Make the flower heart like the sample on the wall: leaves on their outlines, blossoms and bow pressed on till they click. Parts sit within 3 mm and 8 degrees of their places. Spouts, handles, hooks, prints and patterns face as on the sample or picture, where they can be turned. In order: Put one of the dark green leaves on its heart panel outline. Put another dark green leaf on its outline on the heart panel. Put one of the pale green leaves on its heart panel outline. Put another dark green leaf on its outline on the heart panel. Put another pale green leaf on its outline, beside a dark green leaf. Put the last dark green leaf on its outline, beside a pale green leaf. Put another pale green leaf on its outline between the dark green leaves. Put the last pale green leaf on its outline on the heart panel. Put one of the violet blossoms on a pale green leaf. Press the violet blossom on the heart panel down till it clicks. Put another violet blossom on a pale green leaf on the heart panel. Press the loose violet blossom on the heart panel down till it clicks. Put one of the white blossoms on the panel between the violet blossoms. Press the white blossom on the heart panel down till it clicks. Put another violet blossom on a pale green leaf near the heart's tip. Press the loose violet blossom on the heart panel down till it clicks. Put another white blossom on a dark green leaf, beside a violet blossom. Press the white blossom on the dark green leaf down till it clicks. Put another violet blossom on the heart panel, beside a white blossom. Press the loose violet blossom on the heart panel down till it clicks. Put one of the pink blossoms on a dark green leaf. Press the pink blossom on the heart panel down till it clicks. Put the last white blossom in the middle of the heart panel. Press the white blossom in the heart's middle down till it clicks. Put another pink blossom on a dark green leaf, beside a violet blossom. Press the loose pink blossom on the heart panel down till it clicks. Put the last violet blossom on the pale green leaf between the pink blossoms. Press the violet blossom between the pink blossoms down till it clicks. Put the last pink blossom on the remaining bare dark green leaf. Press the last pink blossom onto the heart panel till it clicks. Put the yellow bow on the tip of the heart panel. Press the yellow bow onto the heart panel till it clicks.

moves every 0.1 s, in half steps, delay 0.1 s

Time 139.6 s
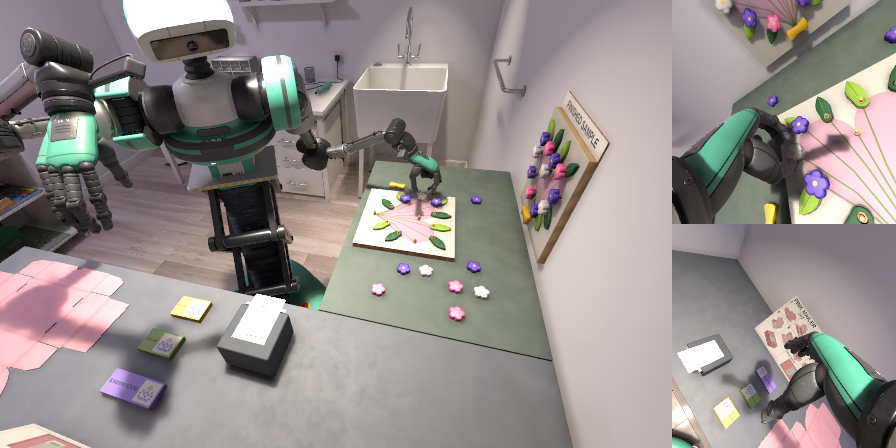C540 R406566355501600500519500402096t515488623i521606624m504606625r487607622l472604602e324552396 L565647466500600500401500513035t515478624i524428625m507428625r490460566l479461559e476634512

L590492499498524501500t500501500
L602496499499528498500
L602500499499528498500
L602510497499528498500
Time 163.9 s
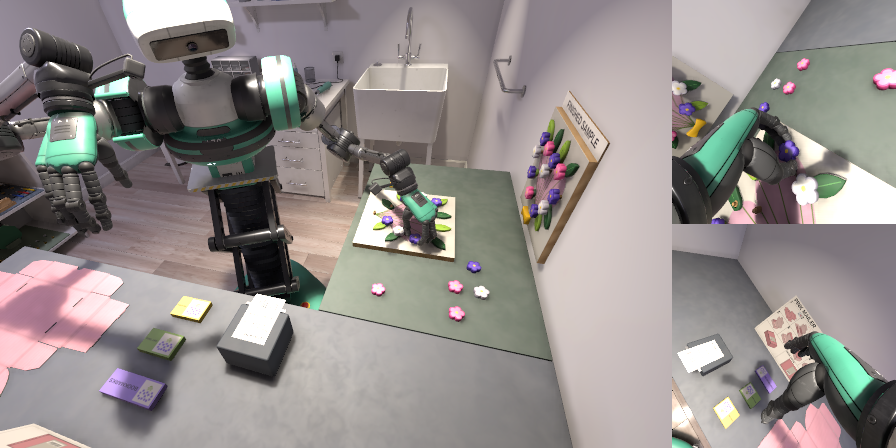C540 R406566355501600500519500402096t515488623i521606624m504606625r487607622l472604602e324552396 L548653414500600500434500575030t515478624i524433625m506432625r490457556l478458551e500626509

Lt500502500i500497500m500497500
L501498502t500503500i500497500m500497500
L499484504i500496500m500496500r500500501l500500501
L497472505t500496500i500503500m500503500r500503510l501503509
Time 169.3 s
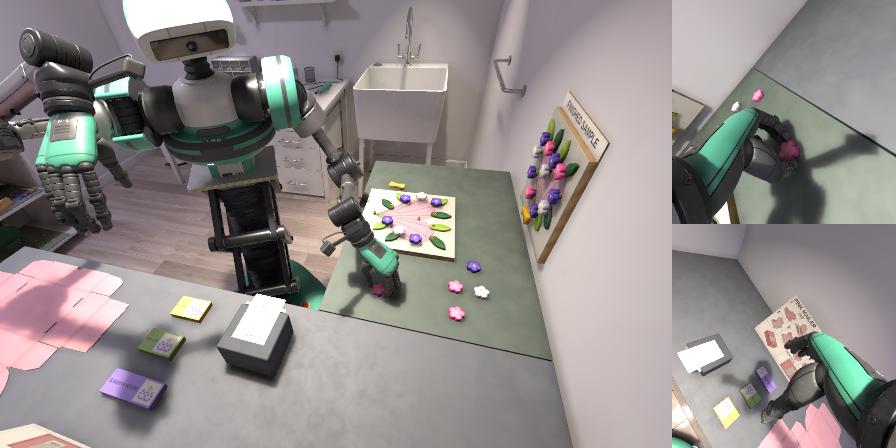C540 R406566355501600500519500402096t515488623i521606624m504606625r487607622l472604602e324552396 L517660377500600500419500558031t515476625i524431626m506431626r490460566l479461559e500632475

Lt500492498i499502499m500503498r500500499l500500499
Lt501486497i499504499m500506498r500500497l500500497
Lt501488497i499504499m500505498l501500497
Li499505499m500506499r500500497
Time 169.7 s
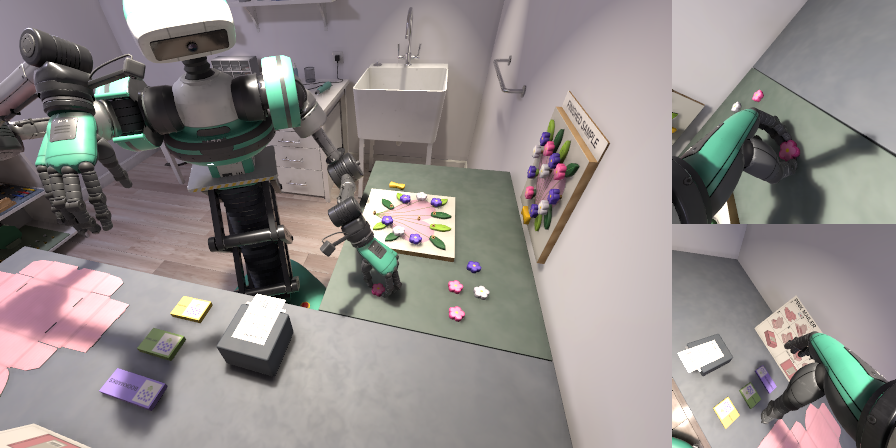C540 R406566355501600500519500402096t515488623i521606624m504606625r487607622l472604602e324552396 L517660377500600500419500558029t515475624i524432625m506431625r490460565l479461558e500632475

L501498502r500500497l501499497
L504492505500498500500m500506498
L512482513500494500500r500500497
L532470528500486500500r499500497l500500498
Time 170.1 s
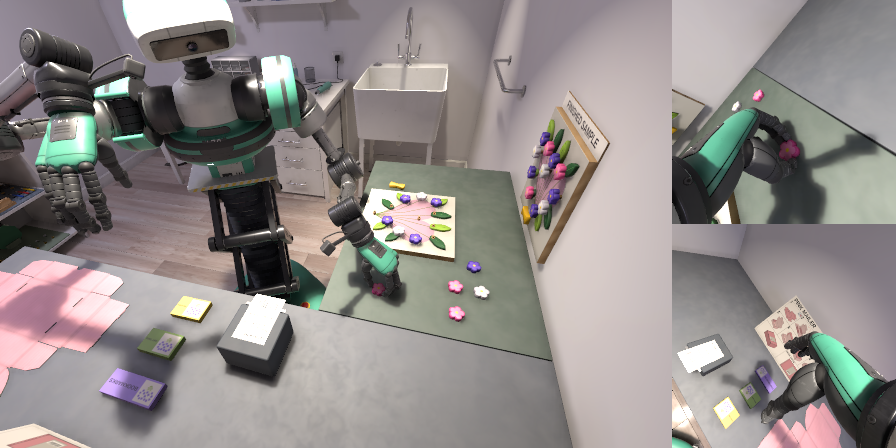C540 R406566355501600500519500402096t515488623i521606624m504606625r487607622l472604602e324552396 L517660377500600500418500558029t516475624i523432625m506431626r491460561l479460555e500632475

L552460544502476499500t500489498l500500498e518488517
L564452557502470499500i500506499r500499498l500500498
L570448562500470500500t500488497m499507498r500499498l500499498
L573452563501470502500t500486497
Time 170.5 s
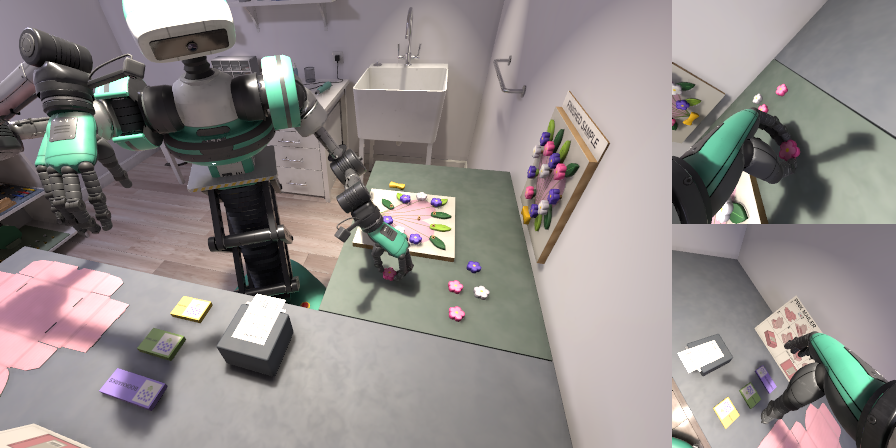C540 R406566355501600500519500402096t515488623i521606624m504606625r487607622l472604602e324552396 L527652386500600500411500545029t516475624i524432625m507431625r490460558l479460553e503630478

L573460563503468501500i499506498r500499499
L573476563502468499500i499507498m500507498l500499499
L573492563502468499500t501486497r500498499
L571500563502468499500
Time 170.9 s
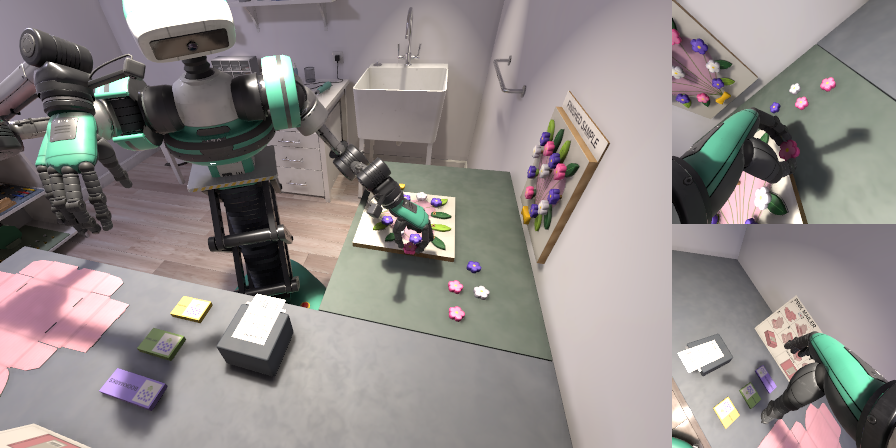C540 R406566355501600500519500402096t515488623i521606624m504606625r487607622l472604602e324552396 L540644397499600500404500527028t515475624i524432625m506432625r490459557l479459551e505629483

L571504563500468500500
L565510559500470500500e505496522
L556516551502474499500
L540520533501482497500
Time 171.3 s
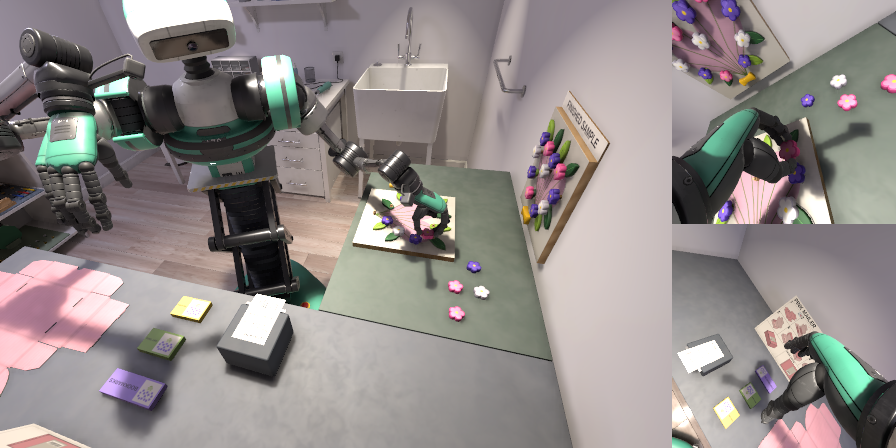C540 R406566355501600500519500402096t515488623i521606624m504606625r487607622l472604602e324552396 L556645412499600499400499502028t515475624i524432625m506432625r490457556l478458550e506628488

L523522520501490497500
L509518510
L503512503500498500500
L500506500
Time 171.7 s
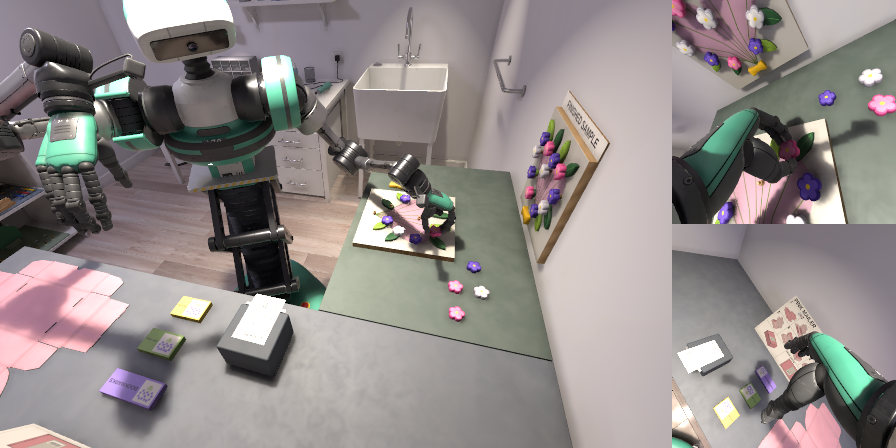C540 R406566355501600500519500402096t515488623i521606624m504606625r487607622l472604602e324552396 L562649417500600500400500493028t515475624i524432625m506432625r490457556l478458550e505629490

L499504498
hold
hold
hold
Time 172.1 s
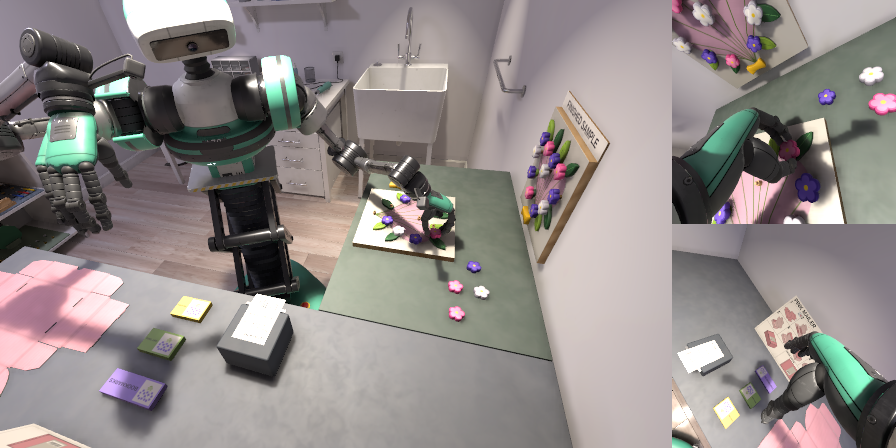C540 R406566355501600500519500402096t515488623i521606624m504606625r487607622l472604602e324552396 L562650417500600500400500492028t515475624i524432625m506432625r490457556l478458550e505629490

L496502501500496500500
L496506501500494500500t502486496i498507498
L496510501
L498512501
L501512502
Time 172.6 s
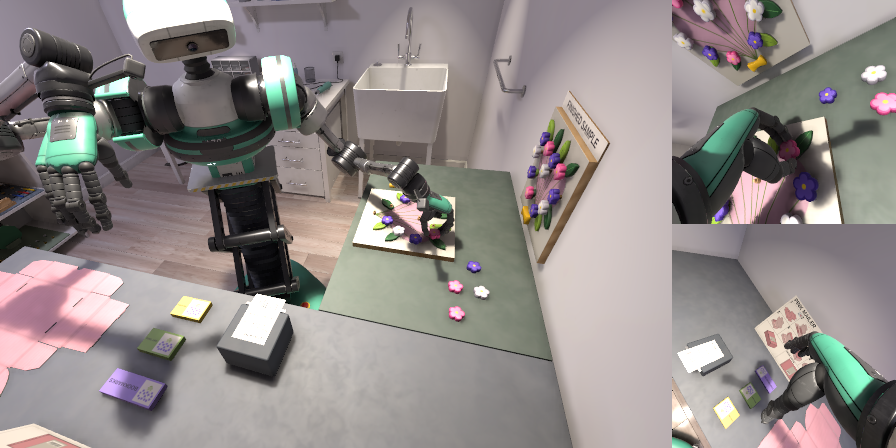C540 R406566355501600500519500402096t515488623i521606624m504606625r487607622l472604602e324552396 L562651417500600500401500490028t515475624i524432625m506432625r490457556l478458550e504629489

L501510502
L500506500
hold
hold
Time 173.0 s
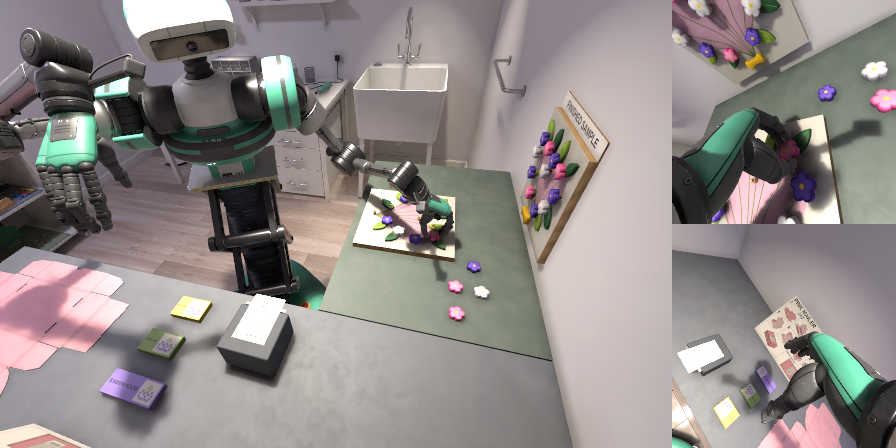C540 R406566355501600500519500402096t515488623i521606624m504606625r487607622l472604602e324552396 L562653417500600500401500490028t515475624i523432625m506432625r490457556l478458550e503630490

L500502500t501493499i500503499m500504499
L500504500t500501500i500501500m500501500
Li500499500m500499500
Lt500501500i500498500m500498500
Lt500501500i500497500m500497500
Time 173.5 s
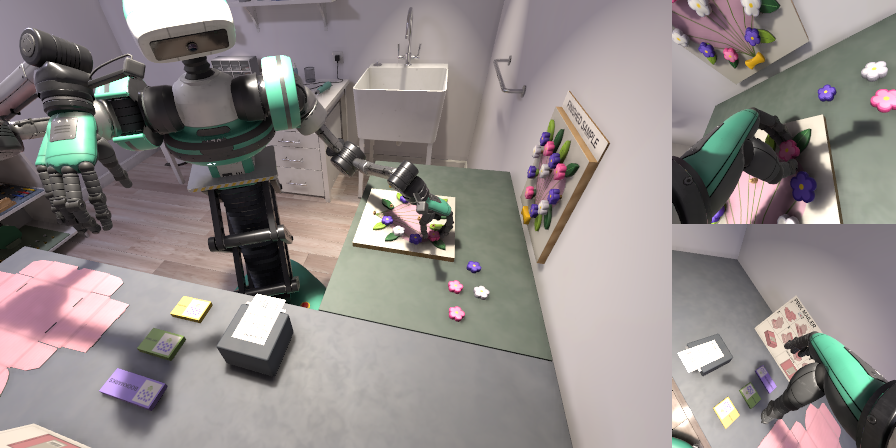C540 R406566355501600500519500402096t515488623i521606624m504606625r487607622l472604602e324552396 L562653417500600500401500490030t515477624i524432625m506431626r490457556l478458550e503630490

L500498500t500503500i500497500m500497500
L498484501t500503500i500497500m500497500
L498472501t500497500i500502500m501504500r500502510l501503509
L498474501t500490500i500509500m501510500
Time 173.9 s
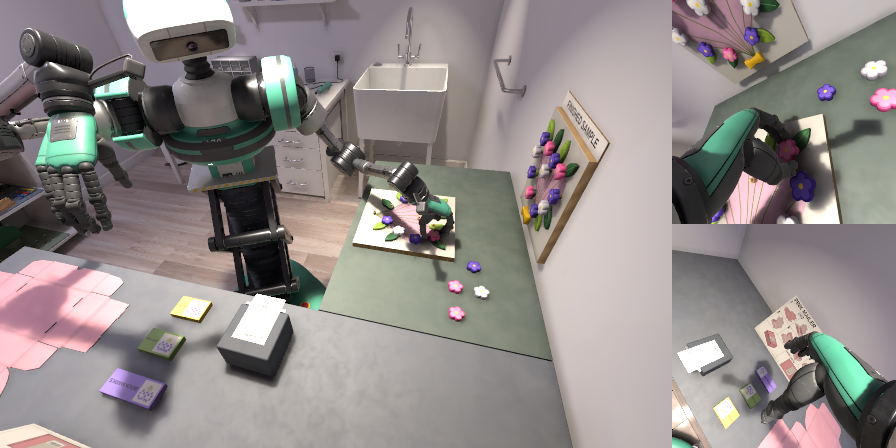C540 R406566355501600500519500402096t515488623i521606624m504606625r487607622l472604602e324552396 L561652417500600500401500490036t515479624i524428625m506427626r490457556l478458550e503630490

L500486500t500488500i500511500m500513500
L500494500t500489500i500512500m500511499
Lt500497500i500505500
Lt500497500i500504500m500503500
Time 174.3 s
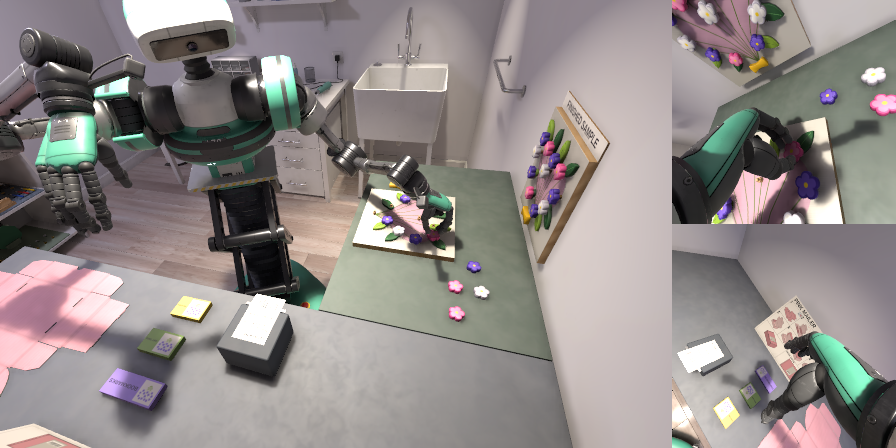C540 R406566355501600500519500402096t515488623i521606624m504606625r487607622l472604602e324552396 L561649417500600500401500490014t515468624i524438625m506439626r490459566l479461559e504629489

L500500500t500499500i500501500m500501500
L500502500t500494498i499503499m500503499r500500499l500499499
L500504500t500499500i500501500m500501500r500501500l500499500
Lt500495499i500503499m500503499
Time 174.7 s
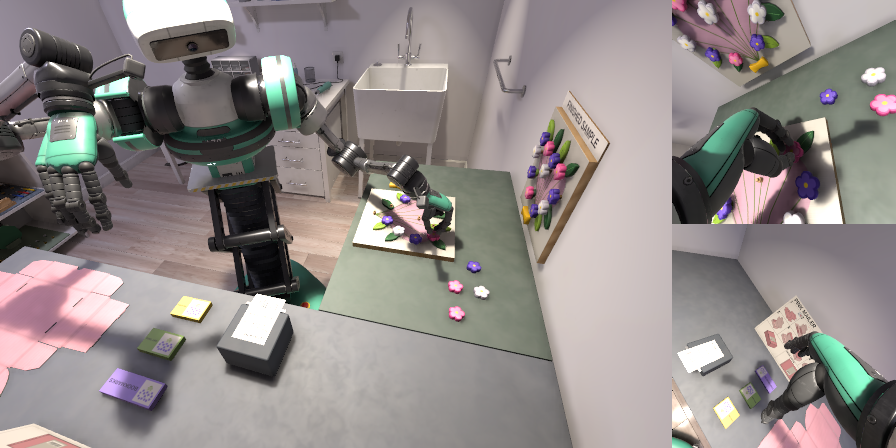C540 R406566355501600500519500402096t515488623i521606624m504606625r487607622l472604602e324552396 L561649417500600500401500490006t515464624i523443625m506443625r490459565l479461559e504629489

L500506500t500501501i500500501m500499501l500500501
L500512500t500498500i500501500m500501500
L498518501t499502501i500499501m500498501
L498520501i500499500
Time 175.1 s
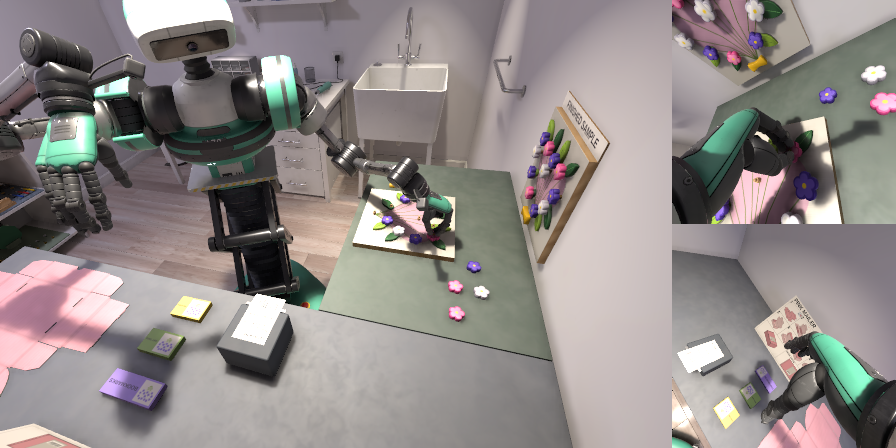C540 R406566355501600500519500402096t515488623i521606624m504606625r487607622l472604602e324552396 L561650417500600500401500489004t515463624i523444625m506444625r490460566l479461560e504630489

L498524501
L498526501i500498500
Lm500498500
L500526500i501499500
Lt500503501m500498501
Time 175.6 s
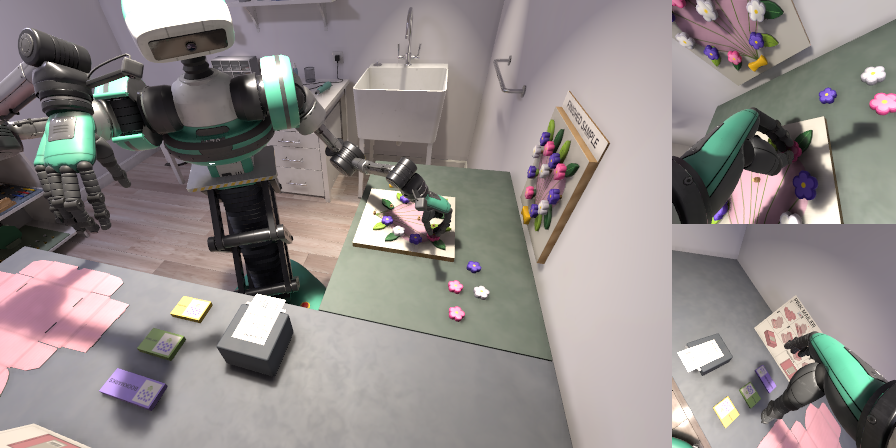C540 R405566355501600500519500402096t515488623i521606624m504606625r487607622l472604602e324552396 L561651417501600499401501489004t515462624i523443625m506443625r490460566l479461560e503630489

L501524502t500507501i501496501m500495501
L501512502t500511501i501492501m500491501
L500498500t500510501i500493501m500493501
L502488499t500516501i501487501m500489501
L504478499t500512500i500482500m500485500
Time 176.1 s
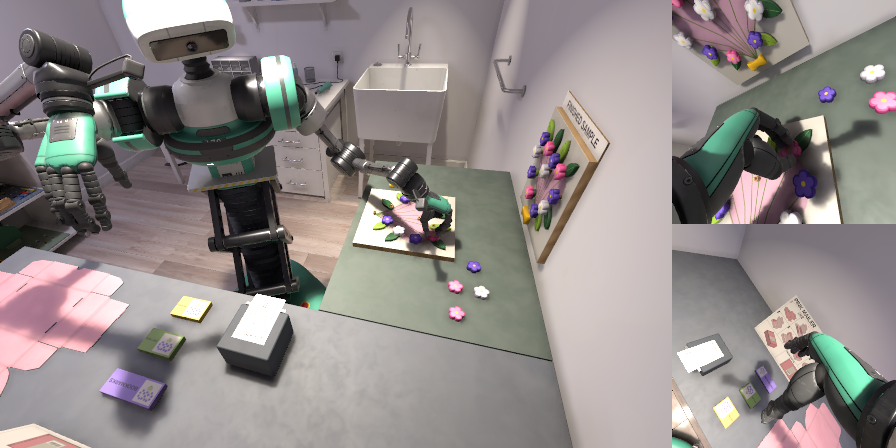C540 R406566355501600500519500402096t515488623i521606624m504606625r487607622l472604602e324552396 L561650417500600500401500490019t515470625i524438625m506436625r490460566l479461560e503630489

L506470486500506500500t500510500i500487500e520486489
L511470469500512500500i499494500m500494500
L523478447500522500500
L529488428500530500500
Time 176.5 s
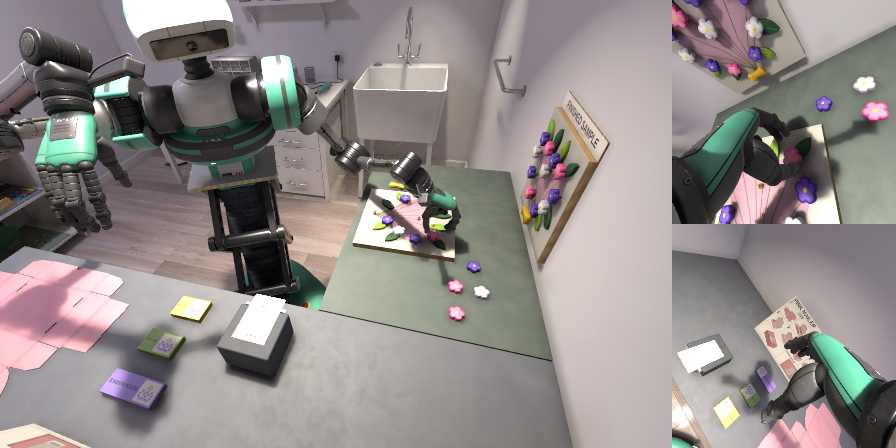C540 R406566355501600500519500402096t515488623i521606624m504606625r487607622l472604602e324552396 L562646414500600500400500494043t515481625i524423626m506423625r490460566l479461560e507628487

L533494418499534498500
L535498418497534499500
L535500418498534501500
L534500416498534501500
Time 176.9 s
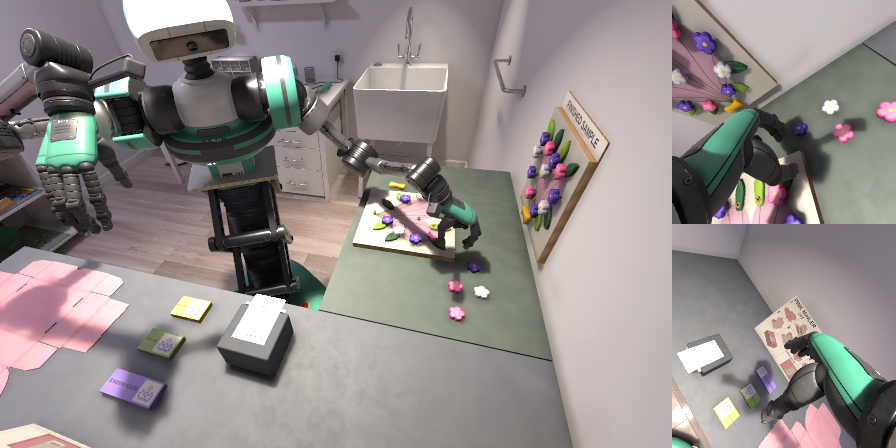C540 R406566355500600500519500402096t515488623i521606624m504606625r487607622l472604602e324552396 L570644396500600501402500519043t515482625i523424626m506424625r490460566l479461560e513623477

L531510414497534499500
L532522416497534499500
L530534423497532499500
L525540433497528499500
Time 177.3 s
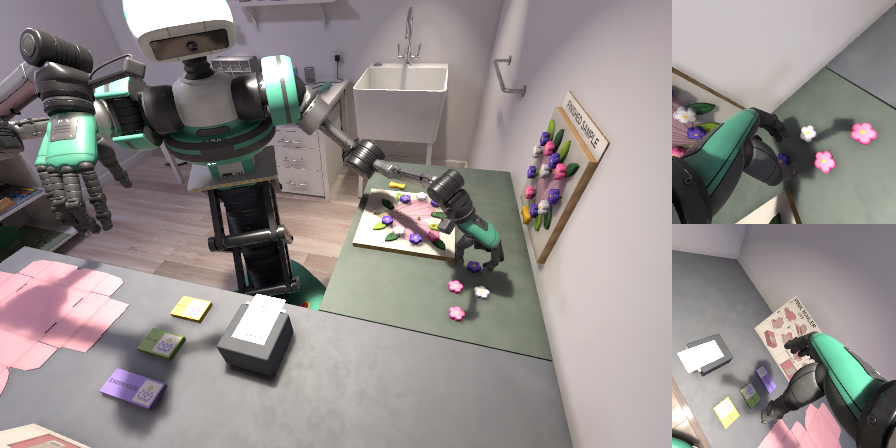C540 R406566355500600500519500402096t515488623i521606624m504606625r487607622l472604602e324552396 L578647380499600501409499541043t515482625i523424626m506424625r490460566l479461560e516617465

L516538453497520499500
L509530470497512499500
L504520486497506499500
L501514496
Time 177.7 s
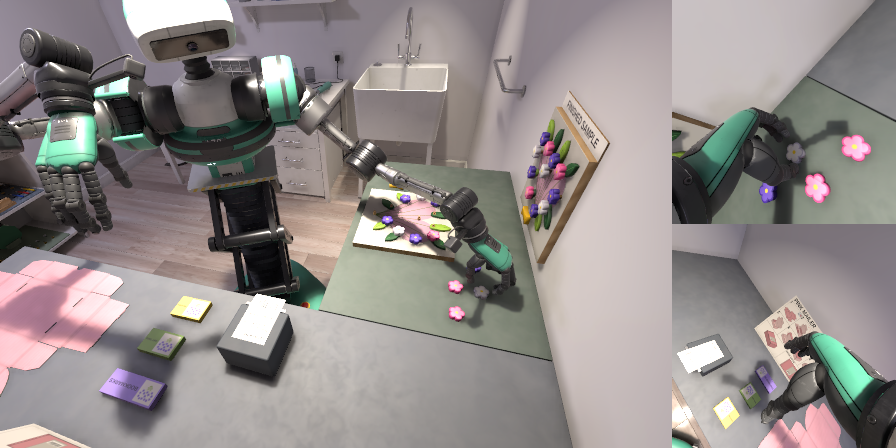C540 R406566355500600500519500402096t515488623i521606624m504606625r487607622l472604602e324552396 L581654371500600501415499553043t515482625i523424626m506424625r490460566l479461560e516614456

hold
hold
L500500500
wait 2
L499512503
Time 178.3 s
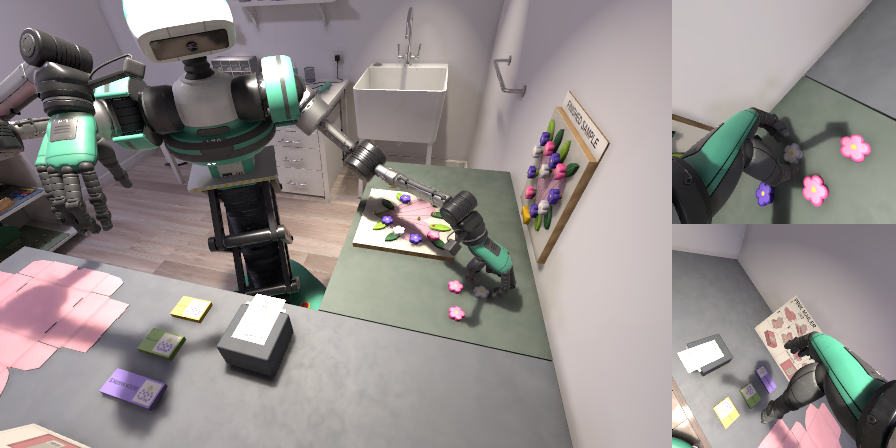C540 R406566355501600500519500402096t515488623i521606624m504606625r487607622l472604602e324552396 L581656371500600500415500553043t515482625i523424626m506424625r490460566l479461560e516614456

L501522504t500494500i500503500m500503500
L501522504t500492500i500506500m500505500
L501514502m500505500
L500508500t500494500i500506500m500505500
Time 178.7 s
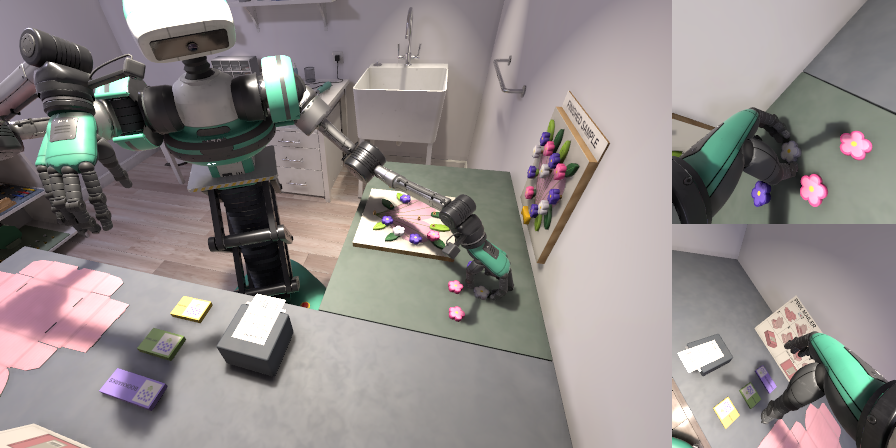C540 R406566355501600500519500402096t515488623i521606624m504606625r487607622l472604602e324552396 L582659371500600500415500553036t515478625i523427626m506427625r490460566l479461560e515615456

Lt500499500i500506500m500505500
Lt500498499i500501499m500501499
Lt501492498i500502499m500502499l500500499
Lt501485496i499504498m500504498r500500497l500500497
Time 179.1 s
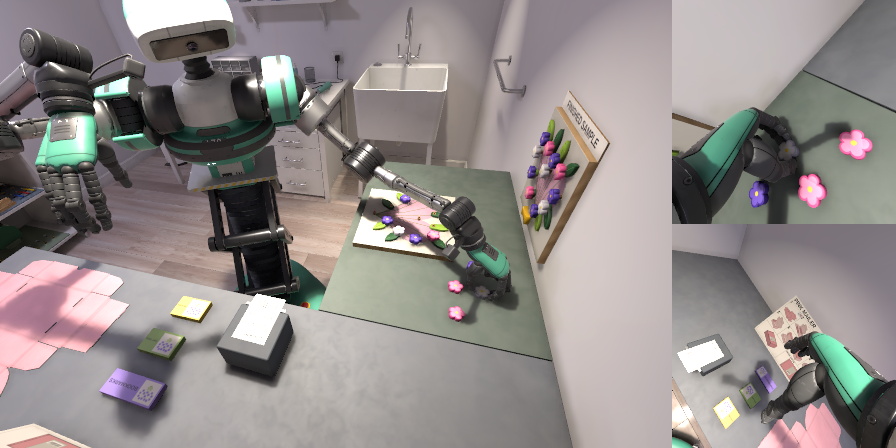C540 R406566355501600500519500402096t515488623i521606624m504606625r487607622l472604602e324552396 L582660371500600500415500553030t515476625i524432626m506431626r490460566l479461560e515615456

Lt501483496i499507499m500507498l501500497
Lr500500497
Lt501486497r500500497l501499498
L499498503l500500498
